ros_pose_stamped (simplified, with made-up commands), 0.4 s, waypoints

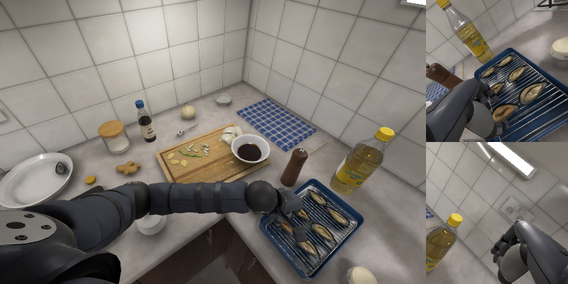R 586 -328 317, 40 -8 -91, 89 -20 40, 0, tips 21 44 80, 17 48 125, 6 44 74, -10 40 66, -22 39 60. L 445 -60 50, -4 -12 -99, -84 54 -3, 28, tips 16 -17 124, 15 -76 126, 6 -43 74, -10 -40 66, -21 -39 59. Base. Head 25 46. Camera 123 34 649, 63 29 -72, 42 -91 0
right_pose: {position: {x: 0.5856, y: -0.3283, z: 0.3167}, orientation: {x: 0.762, y: 0.614, z: 0.131, w: 0.159}}
right_gripper: {position: 0.0000}
right_thumb: {thumb_x: 0.0207, thumb_y: 0.0441, thumb_z: 0.0802}
right_index: {index_x: 0.0171, index_y: 0.0483, index_z: 0.1247}
right_middle: {middle_x: 0.0062, middle_y: 0.0438, middle_z: 0.0743}
right_ring: {ring_x: -0.0098, ring_y: 0.0402, ring_z: 0.0661}
right_little: {little_x: -0.0218, little_y: 0.0391, little_z: 0.0600}
left_pose: {position: {x: 0.4453, y: -0.0599, z: 0.0503}, orientation: {x: 0.476, y: -0.877, z: 0.044, w: 0.045}}
left_gripper: {position: 0.0278}
left_thumb: {thumb_x: 0.0155, thumb_y: -0.0170, thumb_z: 0.1245}
left_index: {index_x: 0.0147, index_y: -0.0763, index_z: 0.1256}
left_middle: {middle_x: 0.0063, middle_y: -0.0433, middle_z: 0.0738}
left_ring: {ring_x: -0.0095, ring_y: -0.0397, ring_z: 0.0660}
left_little: {little_x: -0.0213, little_y: -0.0390, little_z: 0.0593}
base: {forward: 0.0000, left: 0.0000, turn_left: 0.000}
head: {pan: 0.438, tilt: 0.802}

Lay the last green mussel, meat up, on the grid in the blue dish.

right_pose: {position: {x: 0.5855, y: -0.3281, z: 0.3168}, orientation: {x: 0.762, y: 0.614, z: 0.131, w: 0.159}}
right_thumb: {thumb_x: 0.0206, thumb_y: 0.0442, thumb_z: 0.0802}
right_index: {index_x: 0.0169, index_y: 0.0476, index_z: 0.1248}
right_middle: {middle_x: 0.0060, middle_y: 0.0436, middle_z: 0.0748}
right_ring: {ring_x: -0.0095, ring_y: 0.0401, ring_z: 0.0663}
right_little: {little_x: -0.0220, little_y: 0.0387, little_z: 0.0601}
left_pose: {position: {x: 0.4326, y: -0.0416, z: 0.1465}, orientation: {x: 0.505, y: -0.861, z: 0.044, w: 0.045}}
left_gripper: {position: 0.0280}
left_thumb: {thumb_x: 0.0156, thumb_y: -0.0176, thumb_z: 0.1245}
left_index: {index_x: 0.0147, index_y: -0.0763, index_z: 0.1255}
left_middle: {middle_x: 0.0063, middle_y: -0.0433, middle_z: 0.0739}
left_ring: {ring_x: -0.0095, ring_y: -0.0397, ring_z: 0.0657}
left_little: {little_x: -0.0207, little_y: -0.0391, little_z: 0.0588}
base: {forward: -0.0001, left: 0.0000, turn_left: 0.000}
head: {pan: 0.436, tilt: 0.802}
